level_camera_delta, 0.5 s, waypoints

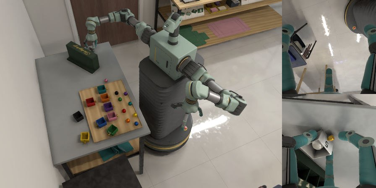R -410 1440 1632, -10 98 -14, 99 9 -11, 52, tips 0 -36 147, 26 15 147, -30 19 148. L 263 1157 755, 0 100 0, -62 0 78, 142, tips 0 82 147, 71 -41 147, -71 -41 147. Base. Camera 1467, 1 79 62, 100 -1 0

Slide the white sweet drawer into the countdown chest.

R497489502500500500477t500507498i491494496m511492496 L500500500 B500500500
